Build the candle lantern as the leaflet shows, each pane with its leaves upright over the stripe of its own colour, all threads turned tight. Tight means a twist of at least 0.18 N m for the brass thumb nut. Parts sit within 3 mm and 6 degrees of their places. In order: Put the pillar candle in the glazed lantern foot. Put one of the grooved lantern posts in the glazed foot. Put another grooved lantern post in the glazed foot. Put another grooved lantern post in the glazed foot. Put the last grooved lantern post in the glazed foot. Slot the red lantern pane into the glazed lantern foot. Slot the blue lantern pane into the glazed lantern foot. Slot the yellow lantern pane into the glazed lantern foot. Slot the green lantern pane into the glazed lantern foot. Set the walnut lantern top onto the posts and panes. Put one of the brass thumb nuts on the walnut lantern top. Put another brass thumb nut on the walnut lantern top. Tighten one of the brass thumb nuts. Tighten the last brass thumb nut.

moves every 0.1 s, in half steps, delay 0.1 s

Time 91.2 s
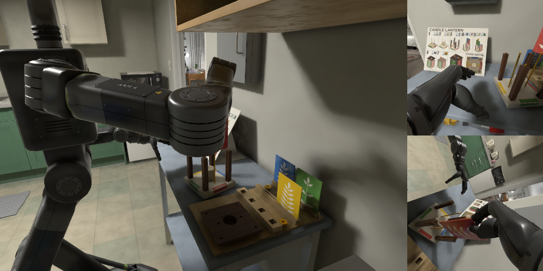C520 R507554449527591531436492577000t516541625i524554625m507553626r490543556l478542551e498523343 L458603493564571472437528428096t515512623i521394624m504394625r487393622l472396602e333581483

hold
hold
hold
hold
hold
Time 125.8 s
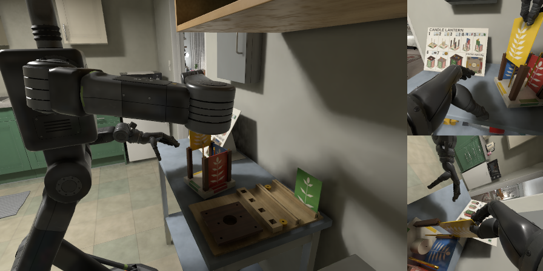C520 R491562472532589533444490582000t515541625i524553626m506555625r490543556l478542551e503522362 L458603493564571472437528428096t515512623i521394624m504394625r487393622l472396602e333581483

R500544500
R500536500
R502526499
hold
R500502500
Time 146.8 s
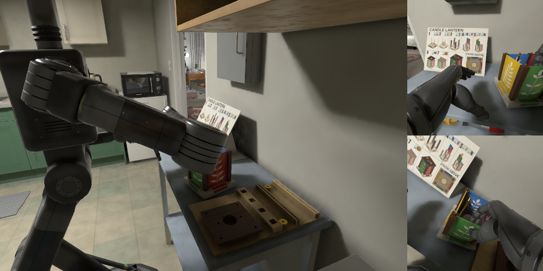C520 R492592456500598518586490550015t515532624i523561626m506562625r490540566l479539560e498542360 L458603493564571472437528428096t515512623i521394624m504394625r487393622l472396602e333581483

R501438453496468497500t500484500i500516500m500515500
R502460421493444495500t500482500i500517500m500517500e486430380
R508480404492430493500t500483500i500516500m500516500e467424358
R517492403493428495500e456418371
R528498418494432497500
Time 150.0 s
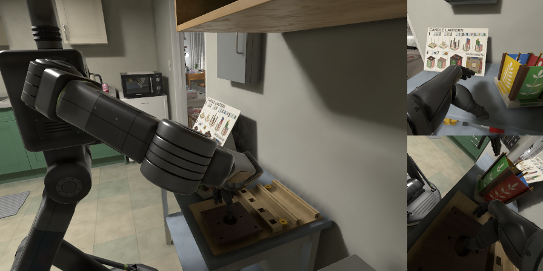C520 R515619410500600500464500593067t515505625i524588626m506587625r490540566l479539560e491534333 L458603493564571472437529428096t515512623i521394624m504394625r487393622l472396602e333582483

hold
R500502500
hold
Rt500504500i500497500m500495500
hold
Rt500504500m500495500
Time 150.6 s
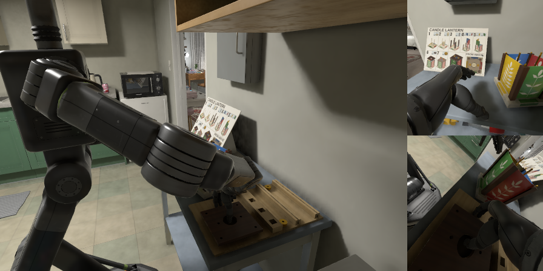C520 R515623410500600500464500593066t515506625i524587626m506587625r490540566l479539560e491536333 L458603492564571472437529428096t515512623i521394624m504394625r487393622l472396602e333582483

Rt499504500i500497500m500495500
Rt499504500m500495500
Rt500504500i500496500m500495500
Rt500504500i500497500m500495500
Rt500504500i500496500m500500499
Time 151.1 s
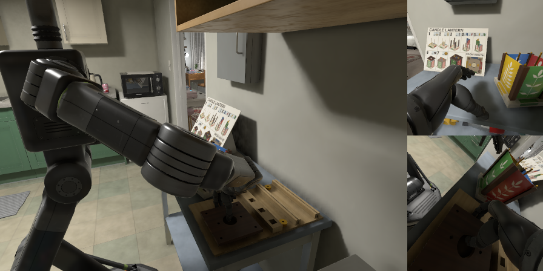C520 R515623410500600500464500593053t515512625i523582626m506579625r490540566l479539560e491536333 L458603492564571472437529428096t515512623i521394624m504394625r487393622l472396602e333582483

Rt500499500i500495500m500501500
Ri500494500
Ri500494499
Rt500506499i500497499m500498499l500500499
Rt501516498i500494499m500493499r500500497l500500498
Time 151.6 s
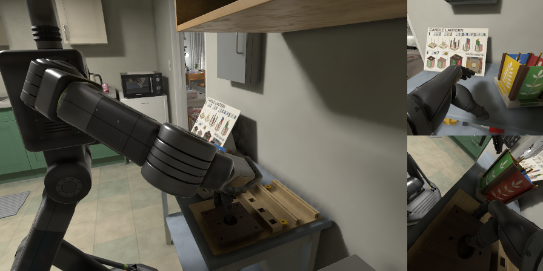C520 R515623410500600500464500593050t515512625i524577626m506579625r490540566l479539560e491536333 L458603492564571472437529428096t515512623i521394624m504394625r487393622l472396602e333582483

Rt502525496i499491499m500490498l501500497
Ri499488498m500490498r500500497
Rt502524495i498486497m499488497r500500497l501500497
R499498503r500500497
Rr500500497l500500497
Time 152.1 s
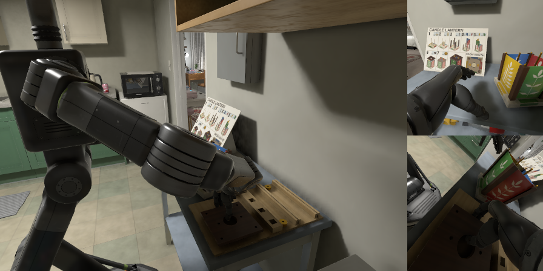C520 R515623410500600500464500593046t515516624i524576626m507577625r490540563l480539557e491536333 L458603492564571472437529428096t515512623i521394624m504394625r487393622l472396602e333582483

Rm500489497r500500497
hold
Rr499501497l500501498
hold
R499498503
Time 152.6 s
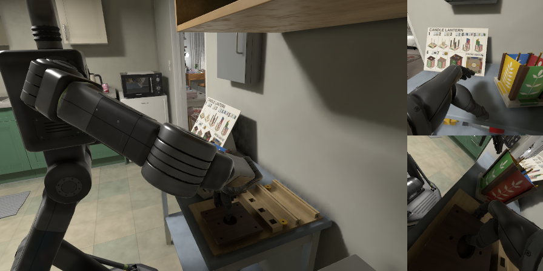C520 R515623410500600500464500593046t515515624i523576625m506576625r490540558l479540553e491536333 L458603492564571472437529428096t515512623i521394624m504394625r487393622l472396602e333582483

Rr500501499l500501499
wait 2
R501488502t501524495r500502499l500501499
R501476502
R501454502e504470491
R498432501e503458485
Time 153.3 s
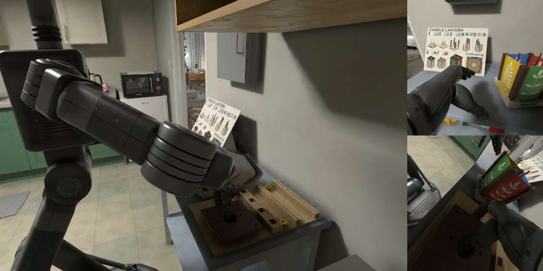C520 R515621410500600500464500593046t515515624i523576625m506576625r490543556l478542551e491535333 L458603492564571472437528428096t515512623i521394624m504394625r487393622l472396602e333582483

R499406503e499452478
R500390500
R501378502
R499378507498502501500
R498390522498512501500
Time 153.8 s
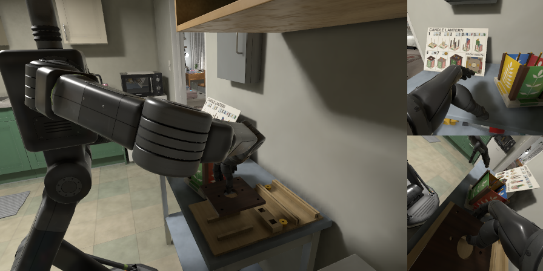C520 R515594410501600500464500593046t514515624i523576625m506576625r490543556l478542551e490523327 L458603492564571472437528428096t515512623i521394624m504394625r487393622l472396602e333581483

R499410539498524501500
R501432564500538500500e514468517
R501452584500550500500
R499474597500558500500
R498492599498560501500
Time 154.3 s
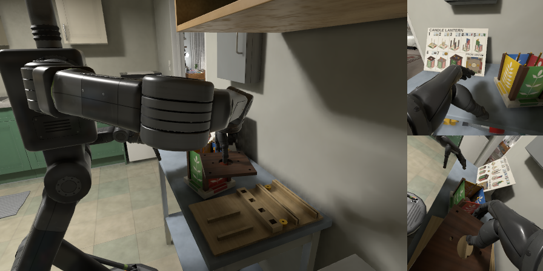C520 R515576424500600499493501600046t514515624i523576625m506576625r490543556l478542551e492515328 L458603492564571472437529428096t515512623i521394624m504394625r487393622l472396602e333581483

R498498602500562500500
R498498602500564500500e535520579
R498496604502564499500e532542590
R499500608502568499500
R501500612501570497500
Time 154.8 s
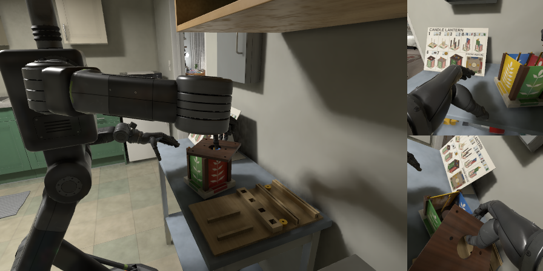C520 R514575450499600499546501589046t514515624i523576625m506576625r490543556l478542551e501517348 L458603493564571472437528428096t515512623i521394624m504394625r487393622l472396602e333581483

R499508601499564498500
R498514583500552500500
R498518554500536500500
R499516531499522498500
R500508512499512498500
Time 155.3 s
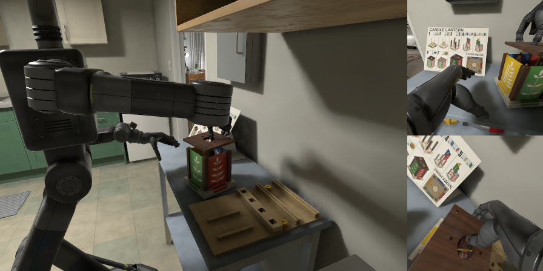C520 R514578471499600500580501560046t514515624i523576625m506576625r490543556l478542551e504523376 L458604493564571472437528428096t515512623i521394624m504394625r487393622l472396602e333581483

R499502503
hold
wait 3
R501500497
hold
hold
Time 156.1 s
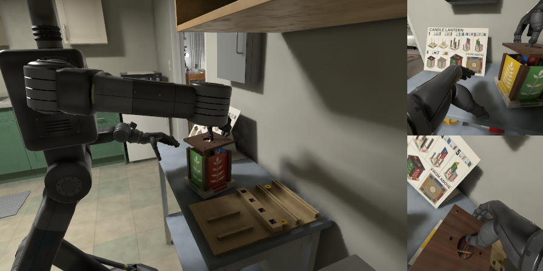C520 R514579472500600499582500557046t514515624i523576625m506576625r490543556l478542551e504524379 L458603493564571472437528428096t515512623i521394624m504394625r487393622l472396602e333581483

hold
R501502497
R500506496498502501500
R500510496e500500500
R501508497e500500500
R500508500e500500500
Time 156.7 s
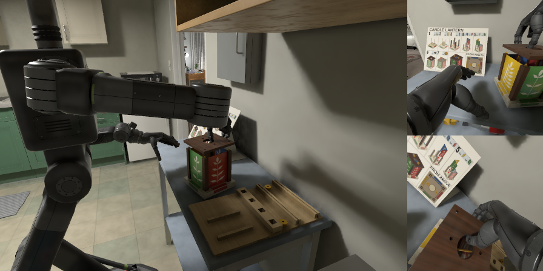C520 R514581471500600499583501556046t514515624i523576625m506576625r490543556l478542551e504524379 L458603493564571472437528428096t515512623i521394624m504394625r487393622l472396602e333581483

R499508498
R499506498
hold
hold
hold
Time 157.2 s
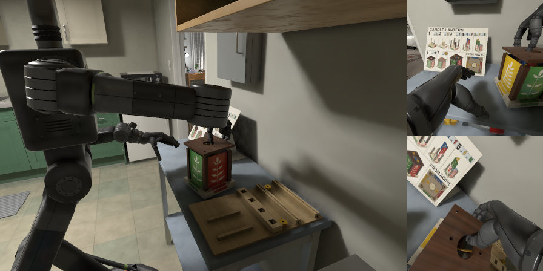C520 R514583471500600499583501556046t514515624i523576625m506576625r490543556l478542551e503525379 L458603493564571472437528428096t515512623i521394624m504394625r487393622l472396602e333581483

R500500500
R500504500t503524495i500487498m500488496
R499510498
R499512498
R499510498
R500506500
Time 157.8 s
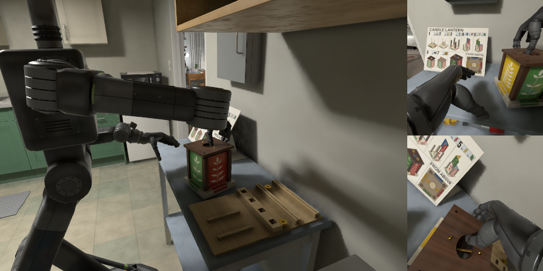C520 R514585471500600499583501556045t516515624i524575625m507575625r490543556l478542551e503526379 L458603493564571472437528428096t515512623i521394624m504394625r487393622l472396602e333581483

hold
hold
hold
R501504497503500505500
R503508496506500506500t501519497i499491499m499492498
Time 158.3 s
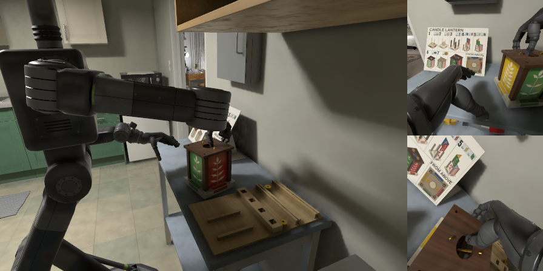C520 R514586471500600499583501556046t516515624i524575626m507575624r490543556l478542551e503527379 L458603493564571472437528428096t515512623i521394624m504394625r487393622l472396602e333581483

R503506496505500504500t500506500i500497500m500497500
Rt500499500i500501500m500501500
Rt500499500i500501500
Rt500499500i500502500m500502500
Rt500498500i500502500m500502500
Rt500495500i500507500m500506500r500499501l500499501
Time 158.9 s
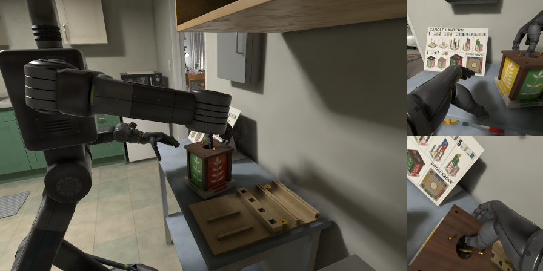C520 R515587471497600501582502556050t516512625i525578626m507578625r490543556l478542551e503528377 L458603493564571472437528428096t515512623i521394624m504394625r487393622l472396602e333581483

Rr500499502
Rt500498500i499505500m500505501r500498506l500499504
Rr500499504
Rr500497504l501499506
Rr500498503
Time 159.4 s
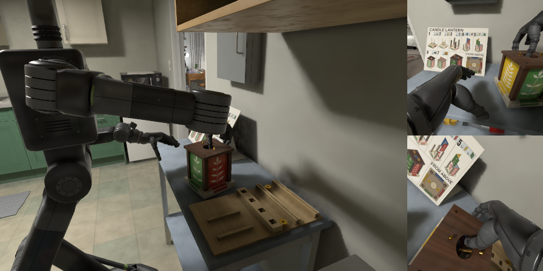C520 R515587471497600501583502556061t516508625i524584626m507584626r490541561l478540554e503528377 L458603493564571472437528428096t515512623i521394624m504394625r487393622l472396602e333581483

Rr500499503l501499504
Rr500500502
Rr500500502
Rr500501501
Rr500501501
Rr500501501
R500488500
R500470500
